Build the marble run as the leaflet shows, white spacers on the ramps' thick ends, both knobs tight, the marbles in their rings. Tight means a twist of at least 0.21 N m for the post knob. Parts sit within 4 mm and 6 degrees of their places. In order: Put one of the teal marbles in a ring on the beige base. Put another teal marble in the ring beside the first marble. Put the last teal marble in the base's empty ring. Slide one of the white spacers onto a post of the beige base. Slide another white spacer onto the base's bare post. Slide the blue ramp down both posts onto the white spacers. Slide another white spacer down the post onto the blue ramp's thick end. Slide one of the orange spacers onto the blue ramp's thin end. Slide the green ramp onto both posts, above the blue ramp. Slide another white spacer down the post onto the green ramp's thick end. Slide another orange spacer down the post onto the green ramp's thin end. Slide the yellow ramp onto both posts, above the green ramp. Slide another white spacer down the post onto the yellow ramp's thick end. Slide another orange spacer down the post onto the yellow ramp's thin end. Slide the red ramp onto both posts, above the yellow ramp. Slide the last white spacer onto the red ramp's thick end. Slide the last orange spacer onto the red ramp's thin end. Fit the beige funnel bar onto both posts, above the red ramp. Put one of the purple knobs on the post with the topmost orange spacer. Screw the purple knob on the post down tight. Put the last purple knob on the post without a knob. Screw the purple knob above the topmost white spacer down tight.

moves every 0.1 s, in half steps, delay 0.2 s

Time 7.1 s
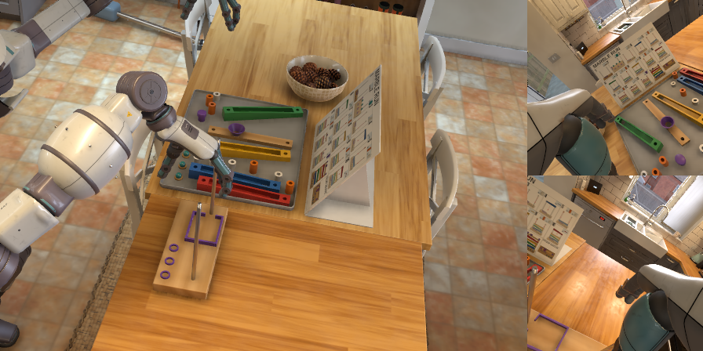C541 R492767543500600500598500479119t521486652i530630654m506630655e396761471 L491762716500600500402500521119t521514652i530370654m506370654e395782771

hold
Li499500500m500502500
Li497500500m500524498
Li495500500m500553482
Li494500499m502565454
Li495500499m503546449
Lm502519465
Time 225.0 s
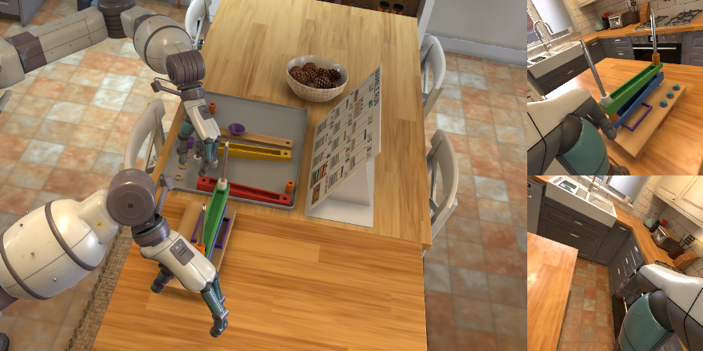C541 R495767456500600500585500447119t521486652i530630654m506630655e378772441 L492807608484597482427501569029t522476653i522408655m508446593e422778733

L538526604507530490500e477526527
L536526604507530490500
L536526604508530491500
L537526602508530491500
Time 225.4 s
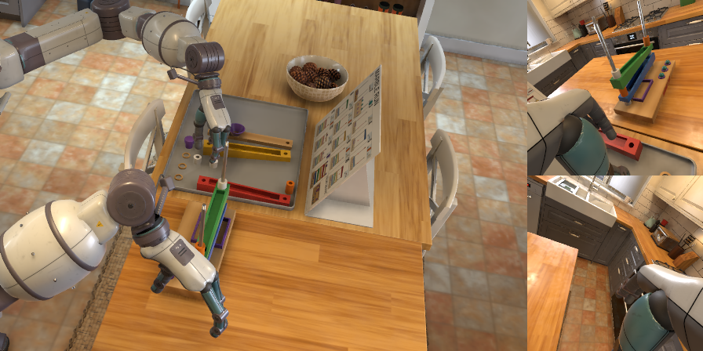C541 R495767456500600500585500447119t521486652i530630654m506630655e378772441 L499813630488599489444502583029t522476653i522408655m508446593e417783740

L543528598510532491500e499514502
L550524588509532489500e507508494
L565516554507530490500e534504467
L578510519506528492500e553500445
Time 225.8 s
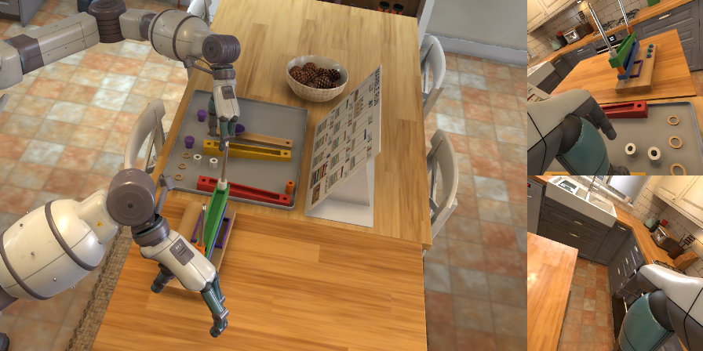C541 R495767456500600500585500447119t521486652i530630654m506630655e378772441 L508818651494600496463501593029t522476653i522408655m508446593e415787741

L571504494504522493500
L551502490505514495500
L527498492
hold
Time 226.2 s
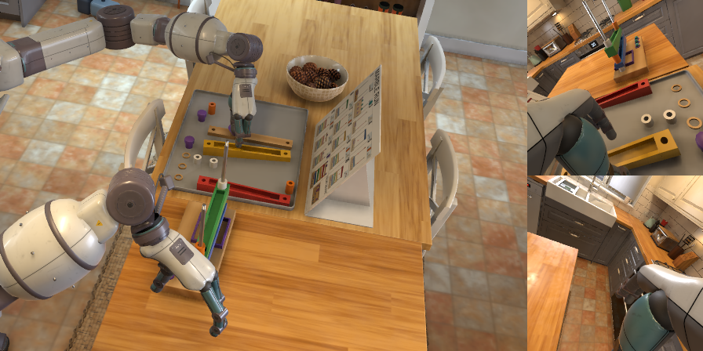C541 R496767456500600500585500447119t521486652i530630654m506630655e379772441 L522820655499600499480501598029t522476653i522408655m508446593e425788731

hold
hold
hold
hold
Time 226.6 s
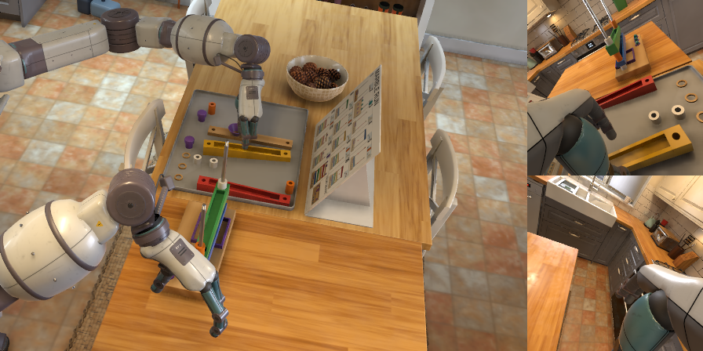C541 R495767456500600500585500447119t521486652i530630654m506630655e379772441 L524820655500600500482500598029t522476653i522408655m508446593e426788730

hold
L499504498500514500500
L501512498500528500500
L505526496500526500500
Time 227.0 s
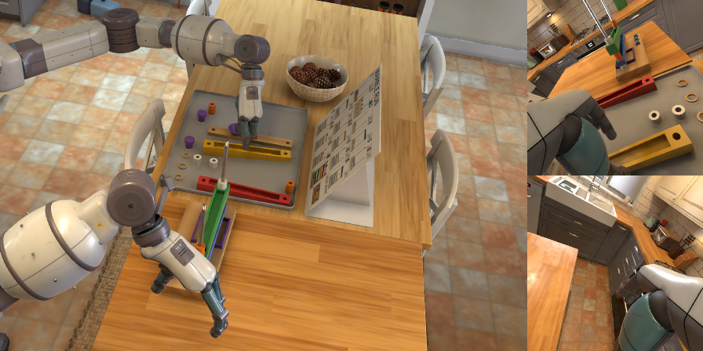C541 R495767456500600500585500447119t521486652i530630654m506630655e379772441 L524820655500600500485500599029t522476653i522408655m508446593e426788729

L505536496500516500500
L502536499501508502500e506508492
L500530500
L500526500
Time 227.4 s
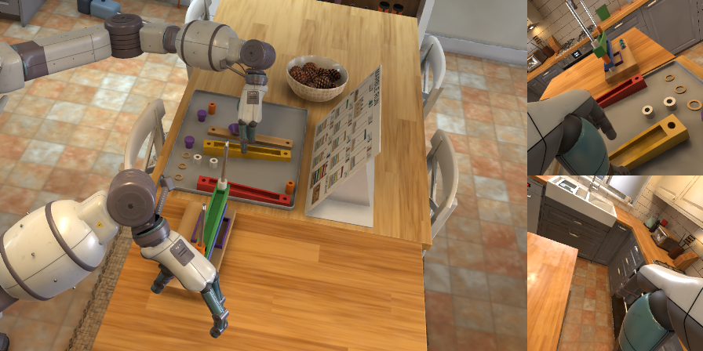C541 R495767456500600500585500447119t521486652i530630654m506630655e379772441 L525825654500600500498500600029t522476653i522408655m508446593e429791726

L499526498
hold
hold
L500498500
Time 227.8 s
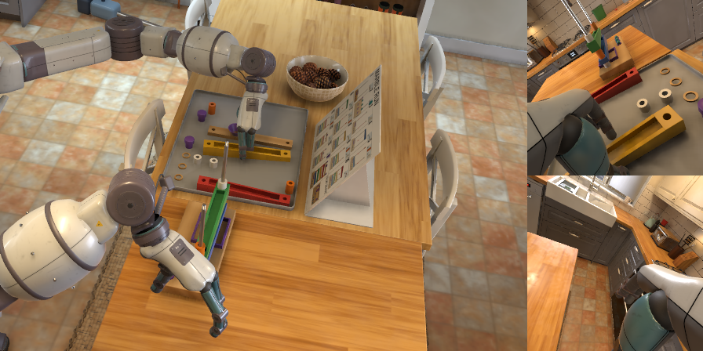C541 R495767456500600500585500447119t521486652i530630654m506630655e379772441 L525831654500600500499500600029t522476653i522408655m508446593e429793726

hold
Lt500498500i500502500
Lt500495500i501505500
hold
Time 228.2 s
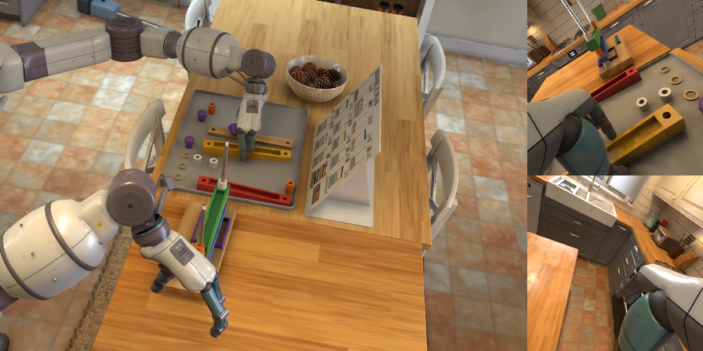C541 R495767456500600500585500447119t521486652i530630654m506630655e379772441 L525830654500600500499500600029t522476653i522408655m508446593e429793726

Lt499496500i500505500
Lt500496500i500505500
Li500505500
Lt500496500i500505500
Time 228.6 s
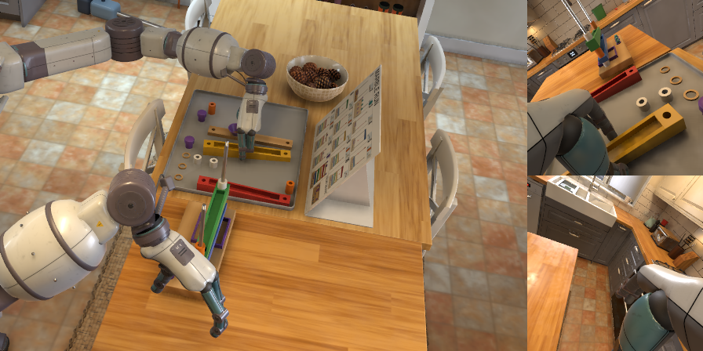C541 R495767456500600500585500447119t521486652i530630654m506630655e379772441 L525831654500600500499500600020t521470653i523414655m508446593e429793726

Lt500496500i501505500
Lt500497499i500504499
Lt501489497i502512497m500500497
Lt502481495i503519494m500501496
Lt502480495i503520494m500500496
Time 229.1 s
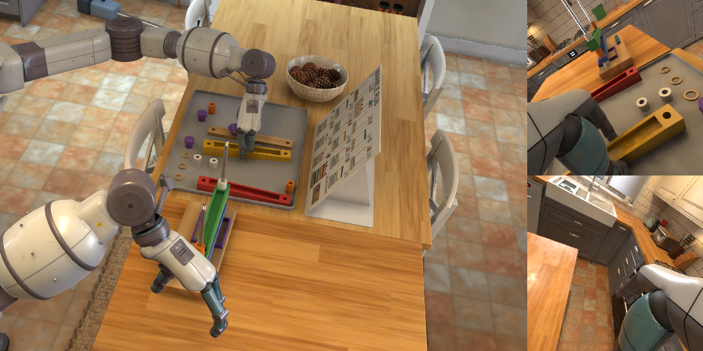C541 R495767456500600500585500447119t521486652i530630654m506630655e379772441 L525831654500600500499500600016t522468653i523418655m508446592e429793726

Lt502479495i503521494m500500496
Li503520494m500500496
Lm500500496
Lm500500496
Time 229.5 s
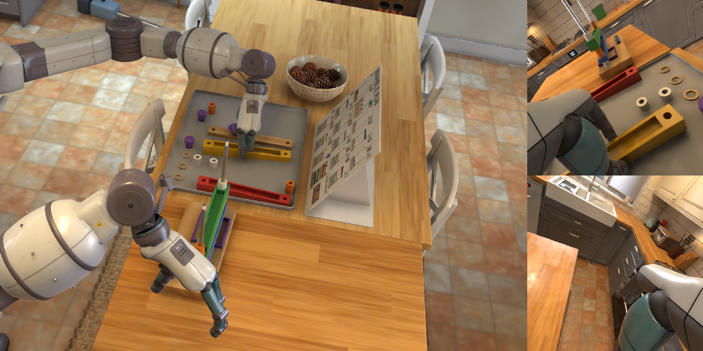C541 R495767456500600500585500447119t521486652i530630654m506630655e379772441 L525831654500600500499500600014t522467653i523419655m509446586e429793726

hold
L500496500m500500496
L500476500
L498450501
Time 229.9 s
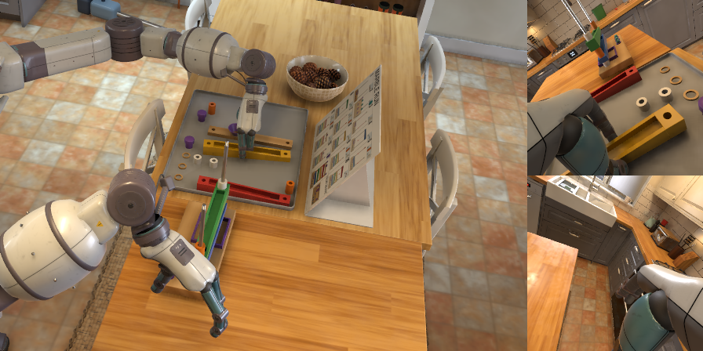C541 R495767456500600500585500447119t521486652i530630654m506630655e379772441 L525830654500600500499500600014t522467653i523419655m509446582e429793726

L488430501499496498500m500498498
L472424504500492500500e478464525
L444422508500484500500
L421426502500476500500
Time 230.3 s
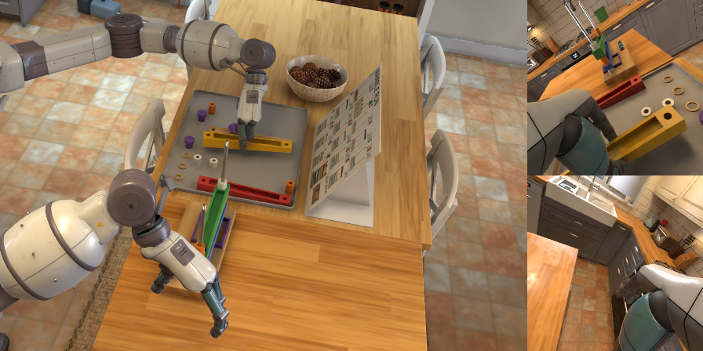C541 R495767456500600500585500447119t521486652i530630654m506630655e379772441 L522818654500600500496500600015t522467653i523419655m509444579e427788728

L423434472500472500500
L439436439498470501500e476470524
L456442411499470502500e498462499
L465446400500472500500e505458488
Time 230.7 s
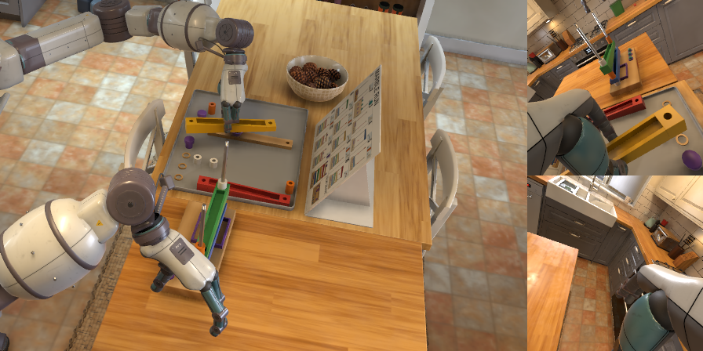C541 R495766457500600500585500447119t521486652i530630654m506630655e379772441 L508804649501600500477500597015t522467653i523419655m509444579e419782737

L466446397500474500500e516458477
L465442400498474501500e517456472
L466446402498472501500e520458467
L467444399498472499500e522450460
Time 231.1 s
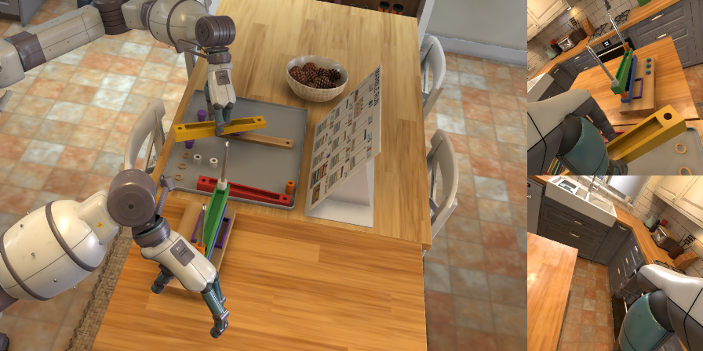C541 R495767456500600500585500447119t521486652i530630654m506630655e379772441 L501793629499600501459499591015t522467653i523419655m509444579e421773733

L467448399499472498500e522444454
L467444399499474498500e521440450
L465446400498474501500e523438441
L465442400498472501500
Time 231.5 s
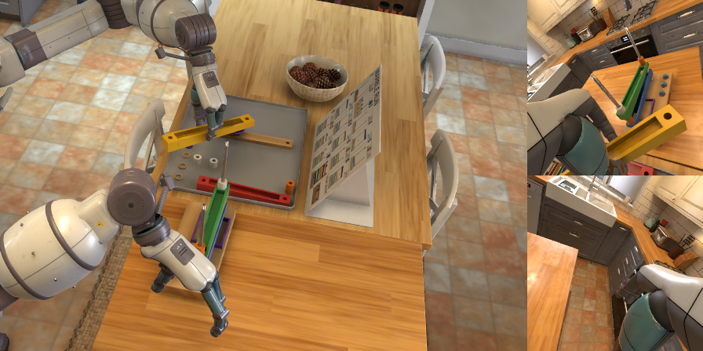C541 R495767456500600500585500447119t521486652i530630654m506630655e379772441 L493781606500600501439499580015t522467653i523419655m509444579e426762724

L465444400499472498500
L467446399499472498500e518434424
L467446399499474498500e512426418
L467446401500474500500e518442410
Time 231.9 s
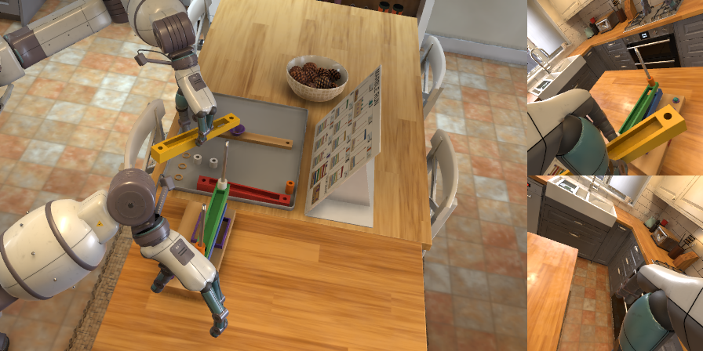C541 R495767456500600500585500447119t521486652i530630654m506630655e379772441 L487771588500600500426499568015t522467653i523419655m509444579e430748709

L465444400500472500500e524460402
L469446401499472498500e527472392
L480446400499470498500e523472385
L500452404500470500500e513464384
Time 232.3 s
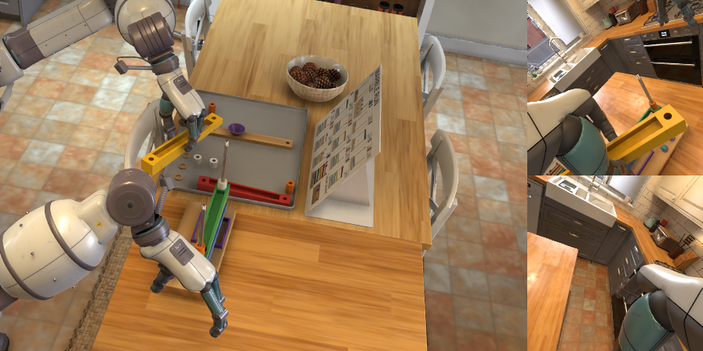C541 R495767456500600500585500447119t521486652i530630654m506630655e379772441 L480760567499600500415499552015t522467653i523419655m509444579e435738689

L544468427500470500500e504468399
L585486457501470498500e503482418
L606498478499472498500e507494429
L602502485499476498500e507500438
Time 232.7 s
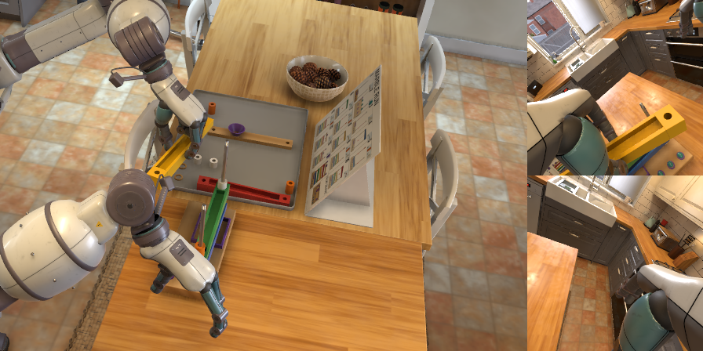C541 R495767456500600500585500447119t521486652i530630654m506630655e379772441 L487753552499600500405499532015t522467653i523419655m509444579e437733668

L580502489499482498500e505502451
L554500491501488498500
L526498497501494496500
hold
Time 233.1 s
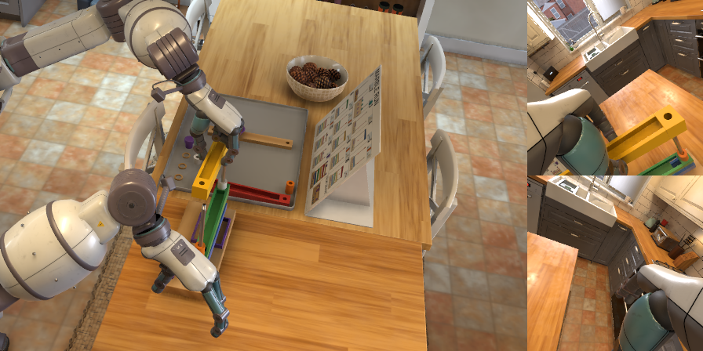C541 R496767456500600500585500447119t521486652i530630654m506630655e379772441 L504753549498600500402498519015t522467653i523419655m509444579e438733656

hold
L501500502
hold
hold
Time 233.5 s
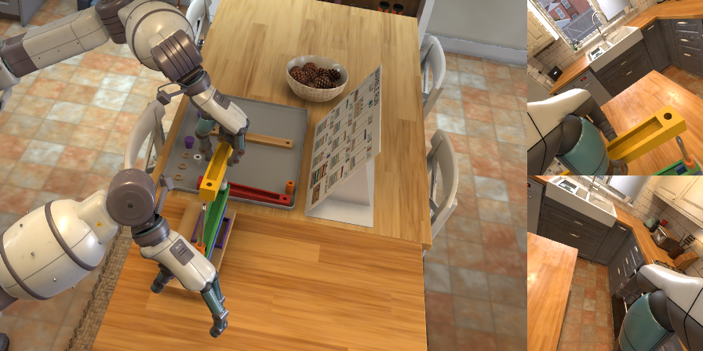C541 R495767456500600500585500447119t521486652i530630654m506630655e379772441 L505753549500600500402500518015t522467653i523419655m509444579e438733656

hold
hold
hold
L495512504497498503500
L488526508495498504500
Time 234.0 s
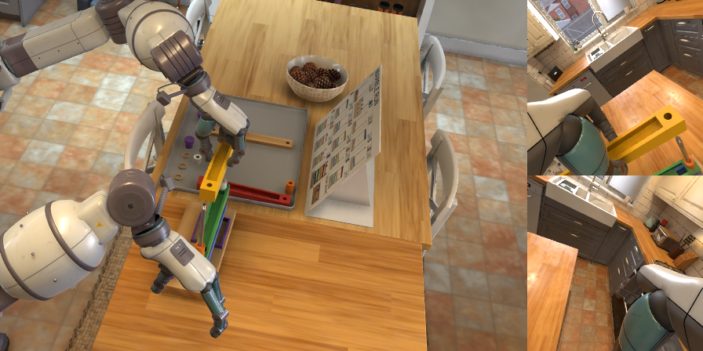C541 R495767456500600500585500447119t521486652i530630654m506630655e379772441 L505753549500600500402500518015t522467653i523419655m509444579e438733656

L490532507
L493526506
L496524501499500502500
L498522499
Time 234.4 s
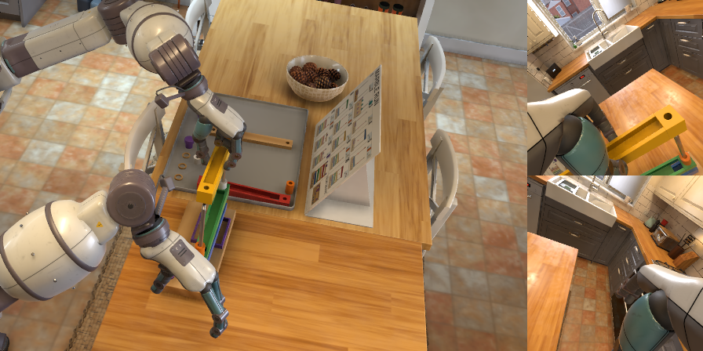C541 R495767456500600500585500447119t521486652i530630654m506630655e379772441 L504758550499600498401499517015t522467653i523419655m509444579e439736660

L500520500
L500518500
L500518500e500502506
L500516500
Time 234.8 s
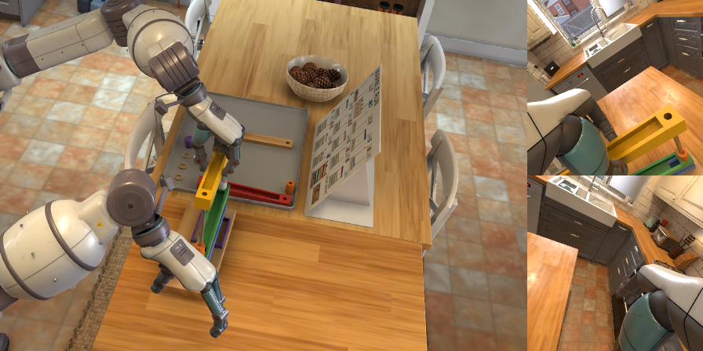C541 R495767456500600500585500447119t521486652i530630654m506630655e379772441 L503762550498600498401498517015t522467653i523419655m509444579e441738661

L500510500
hold
hold
hold
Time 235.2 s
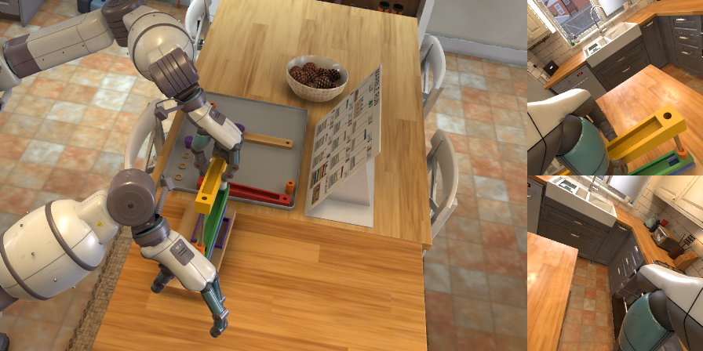C541 R495767456500600500585500447119t521486652i530630654m506630655e379772441 L503765550498600498401498517015t522467653i523419655m509444579e441739662

hold
L500502500
L500506500
L501510502
L501512502
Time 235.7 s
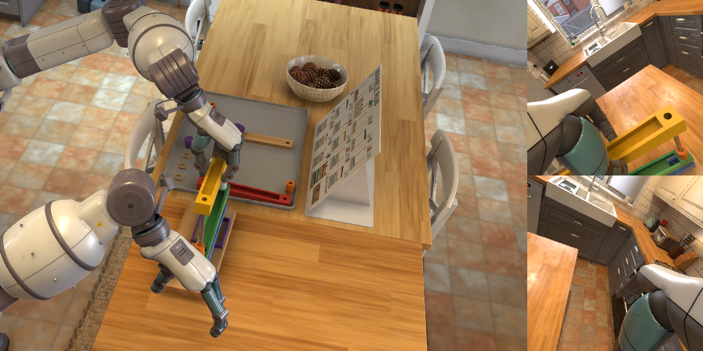C541 R495767456500600500585500447119t521486652i530630654m506630655e379772441 L503766550498600498401498517015t522467653i523419655m509444579e441739662

L500512500
L500512500
L500512500
L498512501
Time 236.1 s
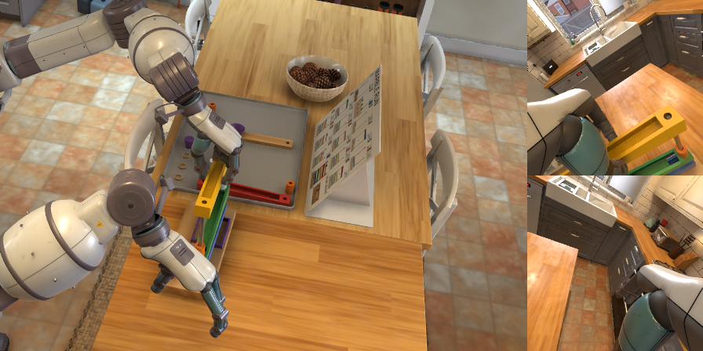C541 R495767456500600500585500447119t521486652i530630654m506630655e379772441 L503768550498600498401498517015t522467653i523419655m509444579e441740663

L498510501
L500510500
L500512500
L500512500
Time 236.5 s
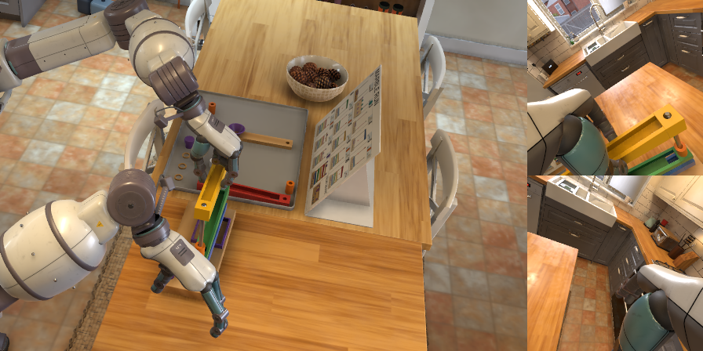C541 R495767456500600500585500447119t521486652i530630654m506630655e379772441 L503771550498600498401498517015t522467653i523419655m509444579e442741663

L500512500
L500512500
L500512500
L500512500
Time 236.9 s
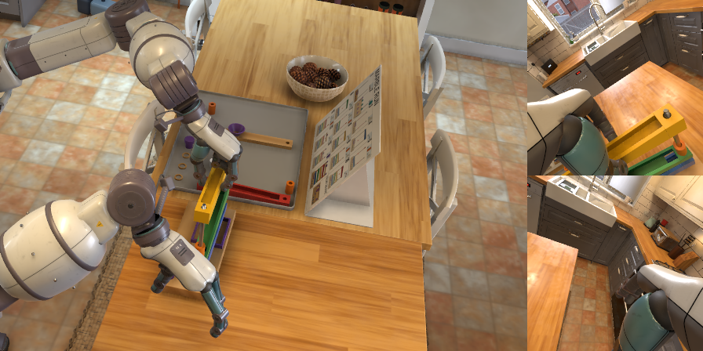C541 R495767456500600500585500447119t521486652i530630654m506630655e379772441 L503773550498600497401498517015t522467653i523419655m509444579e442743664

L500512500t503479494
L500512500
L500510500e499500504
L498510501e498498507
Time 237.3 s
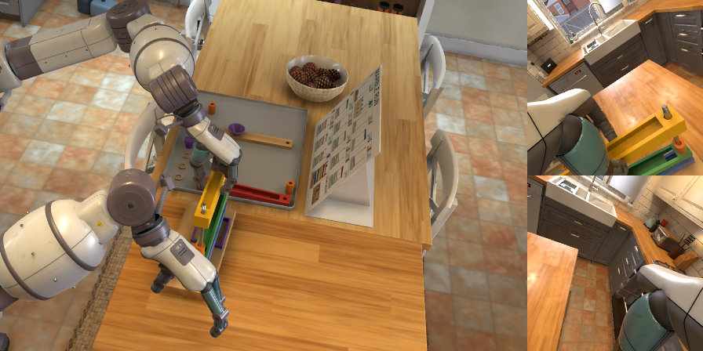C541 R495767456500600500585500447119t521486652i530630654m506630655e379772441 L503776550498600498401498517015t522467653i523419655m509444579e443744664

L498510501
L500510500
L500512500
L500512500
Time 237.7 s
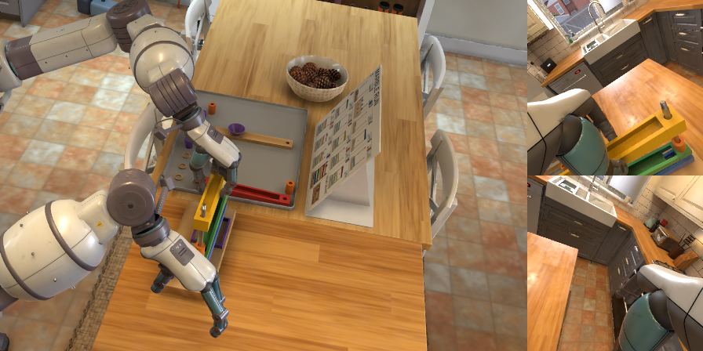C541 R495767456500600500585500447119t521486652i530630654m506630655e379772441 L503778550498600498401498517015t522467653i523419655m509444579e443744665

L500512500
L500510500
L500510500
L500512500
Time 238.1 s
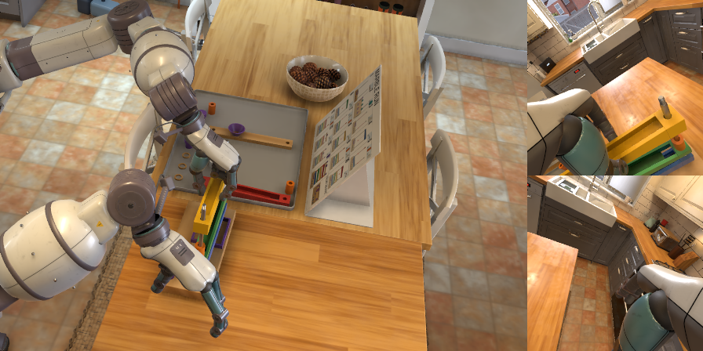C541 R495767456500600500585500447119t521486652i530630654m506630655e379772441 L503781550498600498401498517015t522467653i523419655m509444579e444746665

L500512500
L500512500
L501512502
L499512502
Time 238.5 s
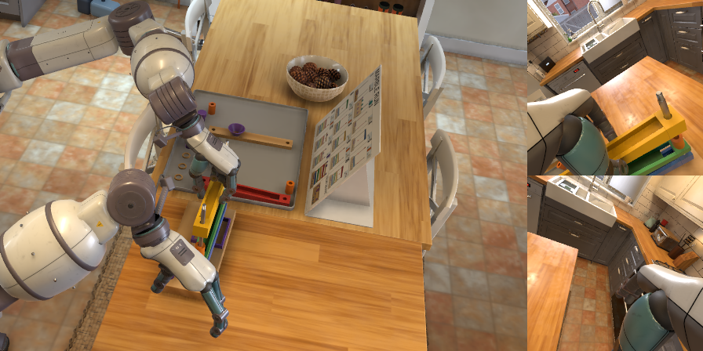C541 R495767456500600500585500447119t521486652i530630654m506630655e379772441 L503783550498600498401498517015t522467653i523419655m509444579e444747665

L498510501
L500510500
L500512500
L500512500
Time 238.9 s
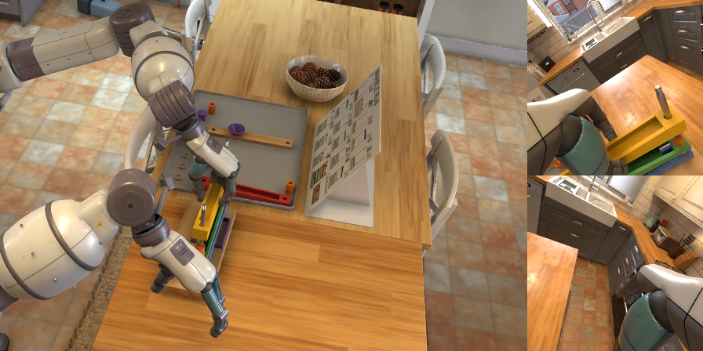C541 R495767456500600500585500447119t521486652i530630654m506630655e379772441 L503785550498600498401498517015t522467653i523419655m509444579e445748666

L500512500
L500512500e499498502
L500512500
L498510499
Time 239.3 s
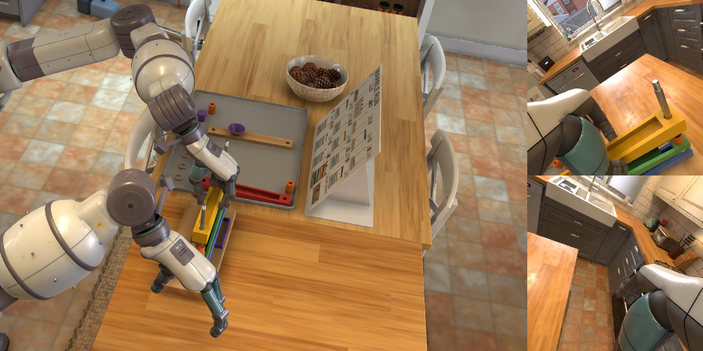C541 R495767456500600500585500447119t521486652i530630654m506630655e379772441 L503788550498600498401498517015t522467653i523419655m509444579e445749666

L498510501
L500512500
L500512500
L500512500
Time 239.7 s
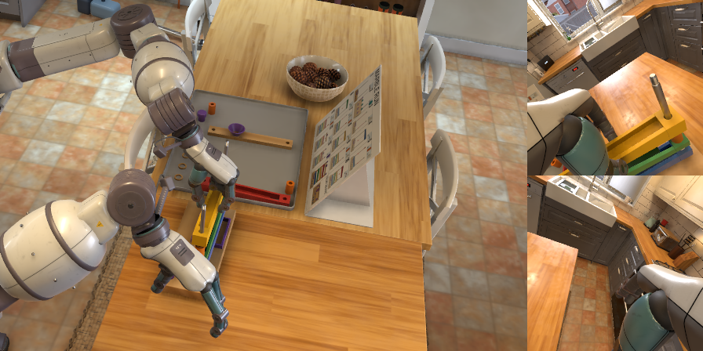C541 R495767456500600500585500447119t521486652i530630654m506630655e379772441 L503791550498600498401498517015t522467653i523419655m509444579e445750666

L500508500
hold
hold
hold
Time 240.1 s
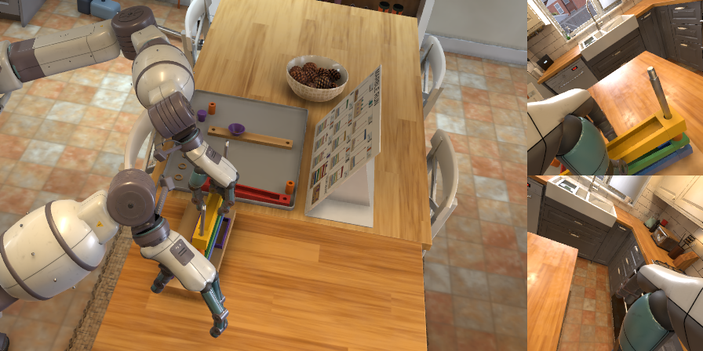C541 R495767456500600500585500447119t521486652i530630654m506630655e379772441 L503792550498600498401498517015t522467653i523419655m509444579e445751667

L498500501t501489498i501510498
Lt501500500i500501500
L500486500t500501500i500499500
L500462500
L486440502498502501500
L464432506496504501500e485468519
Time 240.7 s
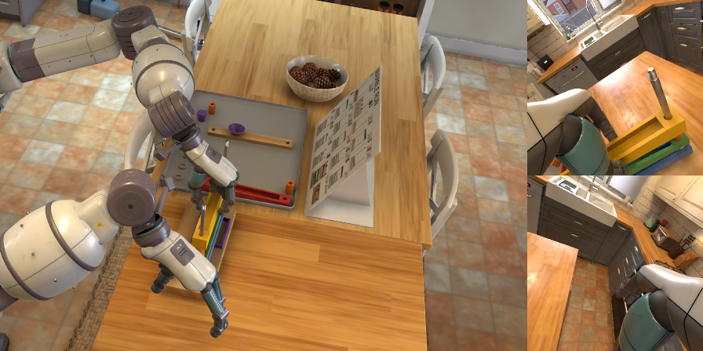C541 R495767456500600500585500447119t521486652i530630654m506630655e379772441 L503788550498600497402498517018t522469653i523417655m509444579e445750666

L437440514492508500500t500499500m500501506e484470538
L410448520490510501500m500502509e483480557
L399462531487514504500m500502509e484494573
L399470541485516506500m500502505e483504584
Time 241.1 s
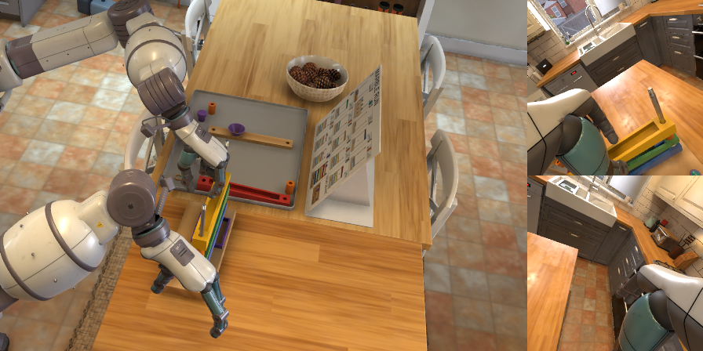C541 R495767456500600500585500447119t521486652i530630654m506630655e378772441 L491777552498600493402499522016t522468653i523417655m509446584e442744673

L432492561485516506500m500501504e484526598
L483520584486516508500m500500503e487554608
L525542601486516508500e485574615
L545552606486516508500m500499502
